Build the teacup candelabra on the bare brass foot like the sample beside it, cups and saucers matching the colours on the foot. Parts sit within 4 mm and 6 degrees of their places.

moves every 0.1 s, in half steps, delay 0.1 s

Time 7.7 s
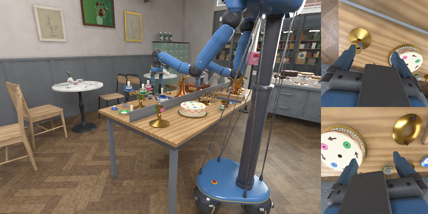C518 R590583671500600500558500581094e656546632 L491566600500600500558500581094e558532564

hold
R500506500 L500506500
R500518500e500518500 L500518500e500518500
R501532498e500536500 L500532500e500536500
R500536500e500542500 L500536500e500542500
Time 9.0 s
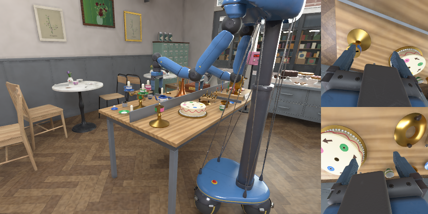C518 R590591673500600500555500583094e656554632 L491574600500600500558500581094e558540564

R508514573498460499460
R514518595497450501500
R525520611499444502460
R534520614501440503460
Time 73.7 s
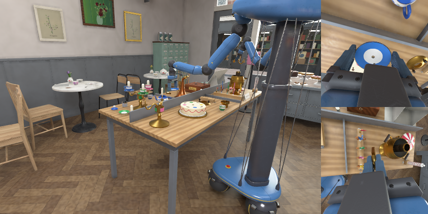C518 R705528758485585551549462578010e730532672 L522588661505600500555498584092e590536625

L414468407501454503500
L420468403499454502500
L424468398498454504500
L427470395498454504500
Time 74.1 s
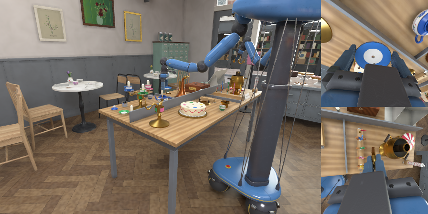C518 R705528758485585551549462578010e730532672 L504581640503600501522498597092e578529617

L434476389498454504500
L441482388498454504500
L452490388497458503500
L465498394495462502500
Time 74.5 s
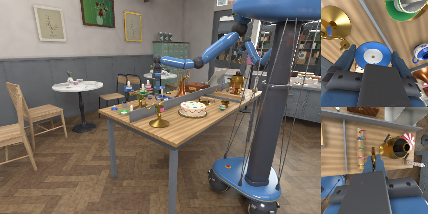C518 R705528758485585551549462578010e730532672 L490577615500600501487499599092e569520607

L478504419497472503500
L488506447497482501500
L496504474497490501500
hold
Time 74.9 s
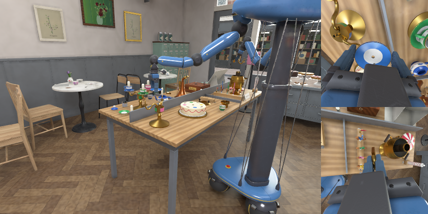C518 R705527758485585551549462578010e730532672 L486578599500600499469501595092e566517601

hold
hold
hold
hold
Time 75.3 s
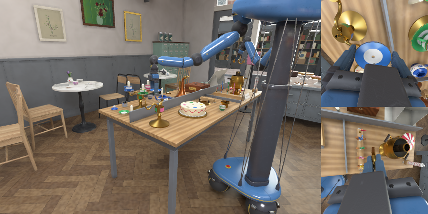C518 R705528758485585551549462578010e730532672 L486578599499600498468502595092e566517602

L521500492
L541502485
L551506483
L549506486
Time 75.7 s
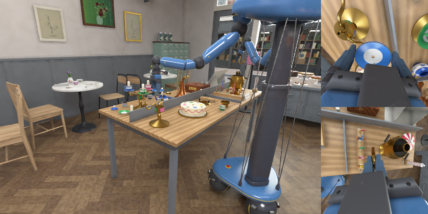C518 R704528758485585551549462578010e730532672 L493579597499600498468501595092e573526601

L537514490
L521520492
L509522495
L501520498
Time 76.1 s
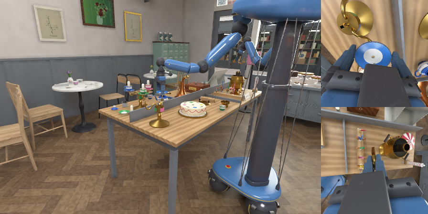C518 R705528758485585551549462578010e730532672 L498582595499600498468501595092e578531600

L500518500
L500514500
hold
hold
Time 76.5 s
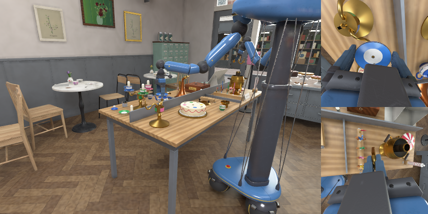C518 R705528758485585551549462578010e730532672 L498586595499600498468502595092e578531600

L501498498
hold
L500502500
L500510500
L501518498
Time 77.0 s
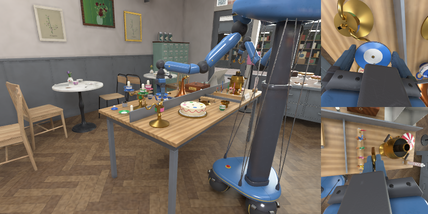C518 R705528758485585551549462578010e730532672 L498586595499600498468501595092e578531600

L503522499
L500524500
L500524500
L501520498500500500510
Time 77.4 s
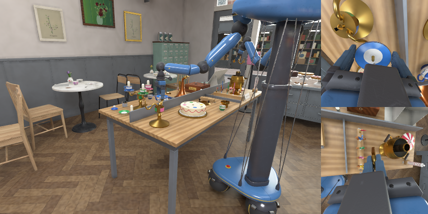C518 R705528758485585551549462578010e730532672 L498591595499600498468502595092e578531600

L501512498
hold
hold
hold
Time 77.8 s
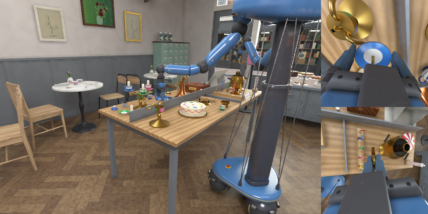C518 R705528758485585551549462578010e730532672 L498594595499600498468502595094e578531600

hold
hold
R500514500494510504500 L491494496
R501530498487522510500 L483488495
R501550498479536513500 L481476494
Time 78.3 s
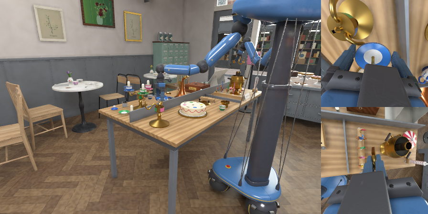C518 R705531758486587548556467576010e730532672 L496592594499600498468502595094e576529600

R502566496473548517500 L486462496
R502572494471552518500 L493440501501500503500
R503568493472550514500 L500422504499502506500
R503548493481538509500 L508414512499502517500
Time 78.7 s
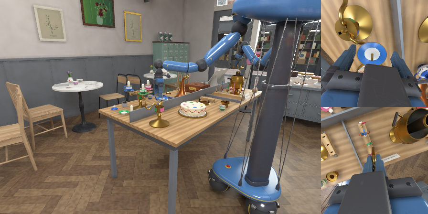C518 R705546757491594533584489554010e730532672 L494580594497600498468501595094e576528600

R503528493489524506500 L513412521501504529500
R504516495492514503500 L525412524501504533500
L536410522502504536500
R500500500500502500500 L540420519502504531500
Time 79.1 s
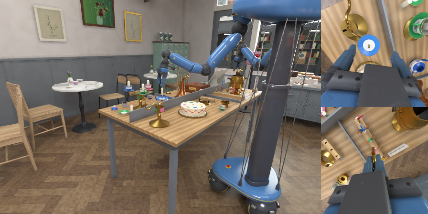C518 R705551756492596528590495543010e730532672 L499561599473596499472493596094e588538601

L533442514501504522500
L520466509502502512500
hold
L500498500500500500500
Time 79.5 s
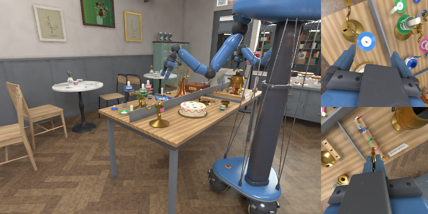C518 R705551756492596528590495543010e730532672 L504552601463593500474489596094e593542602

hold
R501498498
L500500500 B499501502
B495504507
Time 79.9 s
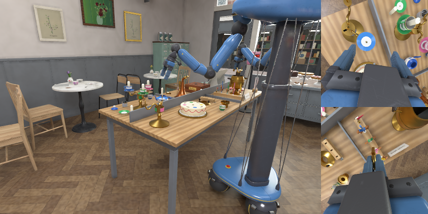C518 R705551756492596528590495543010e730532672 L504552601463593500474490596094e593541602

B490509516
B484514526
B479518535
B474522542
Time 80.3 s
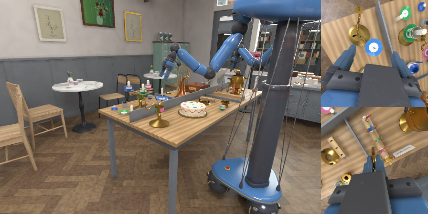C518 R689551750490596527587495550010e719532667 L500552581463593497467490594094e587541587

B470525547
B467527552
B465527556
B464528558
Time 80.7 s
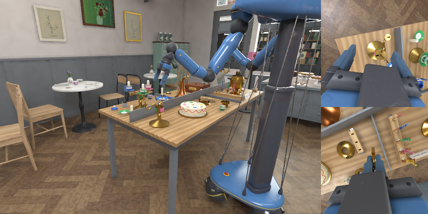C518 R653551730486596526578495563010e697532654 L493552534464593491453490588094e580541555

B464529558
B465529556
B467527554
B470525549
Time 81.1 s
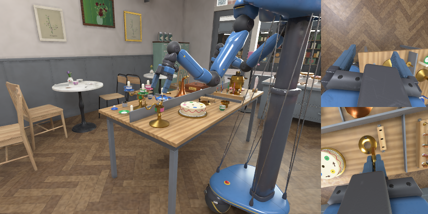C518 R619551703482596523566494575010e676532636 L495552482466593486438489578094e577541518

B473522544
B477519537
B483515529
B488510520
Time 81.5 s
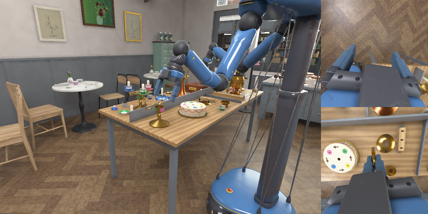C518 R600550682479596521557494582010e663532622 L502552448468593482430489570094e579541493

B494505512
B498503505
R501502507497500501500 B500506506
B498513513
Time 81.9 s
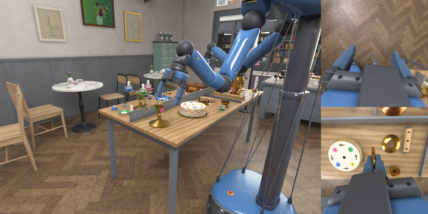C518 R595551678478596519555495584010e660532619 L504552442468593481428489569094e579541488

B497520521
B496527528
B494533534
B493538539
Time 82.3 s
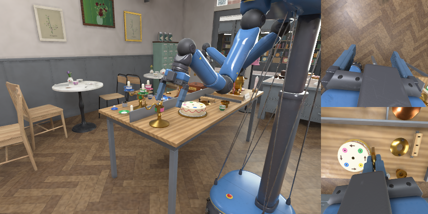C518 R576551663476596517548496588010e645532610 L504552420470593478423490562094e576541473

B493541543
B493543547
B492545550
B491546551
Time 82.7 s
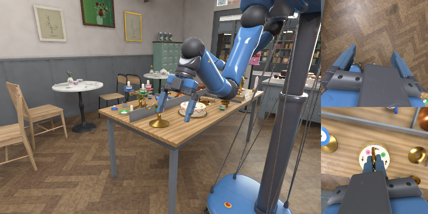C518 R545551634474596514535496594010e622532590 L509552383473593474415490551094e572541445

B491546550
B492546549
B492545548
B493541545
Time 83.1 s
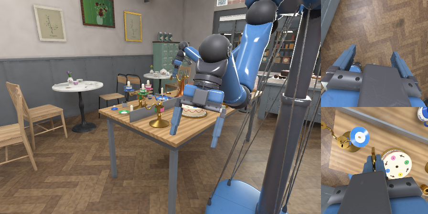C518 R518551596473596510520495598010e600532566 L520552343478593470408490537094e573541414

B494536540
B495532535
B495527529
B497520522
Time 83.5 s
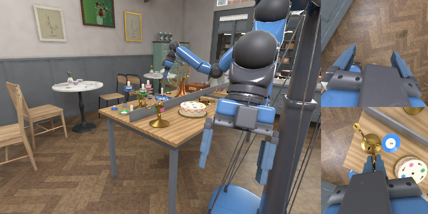C518 R502551568472596507509495599010e587532547 L532552316481593468404490527094e577541393

B498513515
B499507508
hold
hold
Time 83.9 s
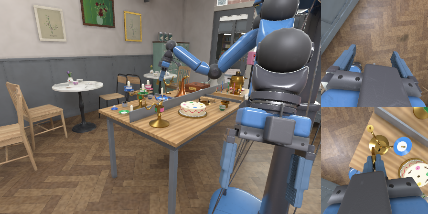C518 R498551560472596506506495600010e584532541 L536552309482593468404489524094e578541387

hold
hold
hold
R502500496500502500500
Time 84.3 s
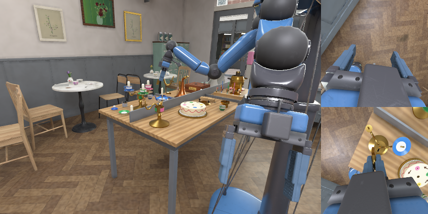C518 R498551561471596506506496600010e584532542 L536552310482593467404490524094e578541388

R507516505497512497500
R513534516493524491500
R521560526487540484500
R530578532484554480500
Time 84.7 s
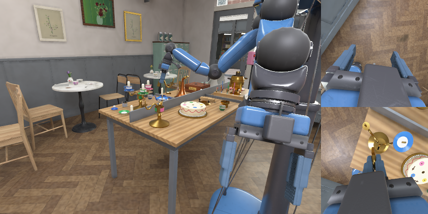C518 R501558564479598506524500597010e584533543 L536552310482593467404490524094e578541388

R537584531485560478500
R538580527490558478500
R531560520493544482500
R523538512496528490500
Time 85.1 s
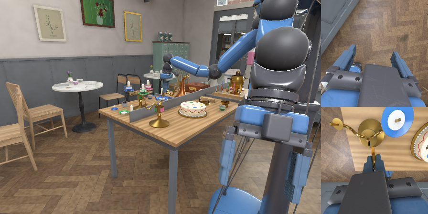C518 R508576570496600502561501579010e585533546 L536552310482593467404490524094e578541388

R513516505498514495500
hold
hold
R500498500
hold
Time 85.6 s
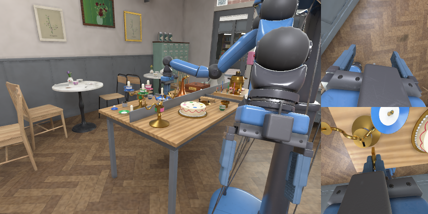C518 R510578570499600501566500575010e586533546 L536552310482593467404490524094e578541388

hold
hold
R502496501
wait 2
R500500500
hold
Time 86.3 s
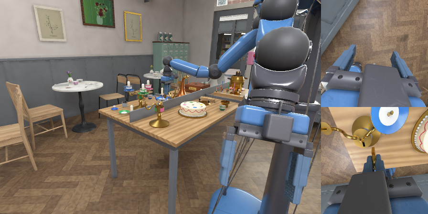C518 R510578571499600501566500575010e586533546 L536552310482593467404490524094e578541388

R494504493
R482514481498500499500
R472524473
R471528472499500497500
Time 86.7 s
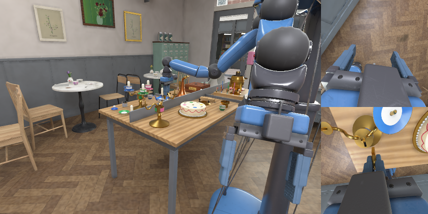C518 R507580568499600501566500575010e583531545 L536552310482593467404490524094e578541388

R477530477
R486528487
R495528496
R500528500
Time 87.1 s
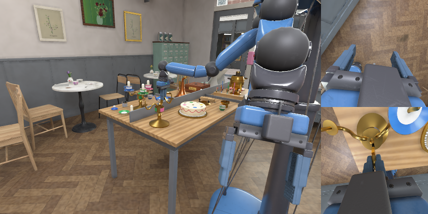C518 R503587564500600501566499575010e580529544 L535552310482593467404490524094e578541388

R502524501
R500520500
R500514500
R500512500
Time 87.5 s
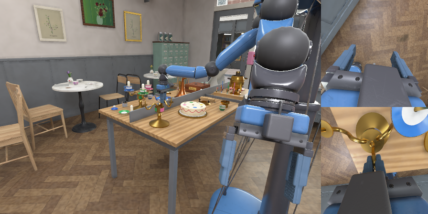C518 R503592564500600500566500575010e580528544 L536552310482593467404490524094e578541388

R500508500
hold
hold
hold
